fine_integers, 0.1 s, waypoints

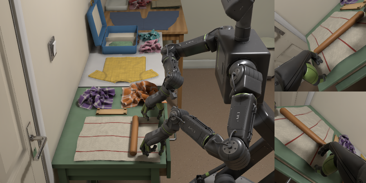R 402 -22 809, 1 0 -100, 100 6 1, 37, tips 15 22 124, 24 74 125, 6 75 125, -10 41 65, -21 39 59. L 401 238 802, 0 2 -100, -100 6 0, 39, tips 15 -20 124, 23 -74 125, 6 -74 125, -10 -40 66, -22 -39 59. Base. Camera 398 1498 1828, 4 -87 -50, -100 -3 -3
40226,-2223,80922,21446,22879,53,3749,1532,2213,12385,2369,7440,12512,618,7483,12482,-983,4053,6531,-2112,3924,5909,40094,23800,80201,-21461,22798,168,3915,1508,-1985,12410,2343,-7393,12543,639,-7407,12494,-963,-4024,6635,-2169,-3878,5931,0,0,0

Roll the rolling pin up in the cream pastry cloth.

40235,-2193,80560,21459,22871,41,2945,1529,2967,12309,2370,7040,12513,642,7003,12406,-987,4011,6356,-2152,3920,5735,40150,23759,79728,-21549,22901,10,3923,1516,-1931,12450,2393,-7411,12544,658,-7479,12539,-966,-3978,6647,-2154,-3878,5917,-16,57,4
